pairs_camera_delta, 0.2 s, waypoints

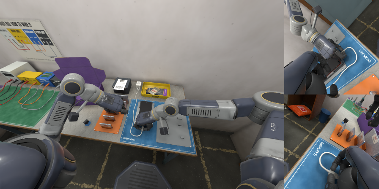R -1 202 544, -7 76 65, -99 -15 6, 1, tips 18 35 106, 19 56 108, 7 45 63, -10 43 56, -22 42 51. L -123 95 490, 3 51 86, -99 -11 10, 18, tips 17 -24 107, 17 -70 108, 7 -43 75, -9 -40 66, -22 -39 60. Base. Camera 555, 0 -67 -74

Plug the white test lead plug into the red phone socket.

R: position x=+1 y=-2 z=+2 rotation rx=+0.1 ry=-2.1 rz=-1.9 grip=-1 thumb thumb_x=+0 thumb_y=+5 thumb_z=-3 index index_x=+1 index_y=-6 index_z=-4 middle middle_x=+0 middle_y=+0 middle_z=+0 ring ring_x=+0 ring_y=+0 ring_z=+0 little little_x=+1 little_y=-1 little_z=+1 | L: position x=+0 y=+0 z=+0 grip=+1 thumb thumb_x=+0 thumb_y=+0 thumb_z=+0 index index_x=+0 index_y=+0 index_z=+0 middle middle_x=+0 middle_y=+0 middle_z=+0 ring ring_x=+0 ring_y=+0 ring_z=+0 little little_x=+0 little_y=+0 little_z=+0 | base forward=+0 left=+0 turn_left=+0.0
